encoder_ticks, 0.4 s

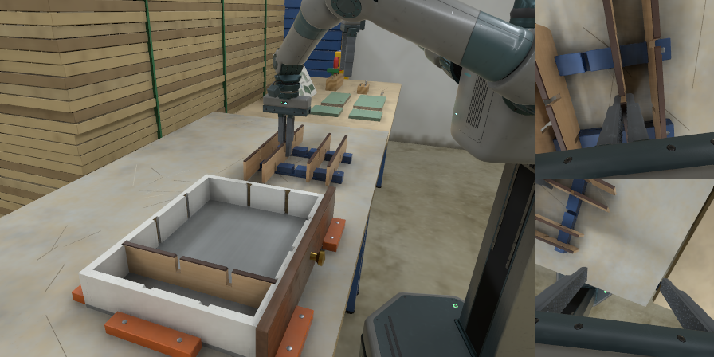R joints 132 63 -103 128 -60 98 -115, 412 -323 243, 0 0 -100, 0 -100 0, 128. L joints 117 -3 -129 86 -55 56 144, 594 -75 36, 0 0 -100, 96 -27 0, 8. Torso joints 660. Base. Camera 562 974 426, 7 -91 -42, -100 -9 1
3550,2766,878,3501,1365,3167,736,128,3374,2011,580,3029,1427,2687,3681,8,660,0,0,2048

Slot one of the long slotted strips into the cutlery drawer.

3550,2766,879,3501,1365,3167,736,128,3455,2056,632,3030,1480,2779,3641,0,660,0,0,2048
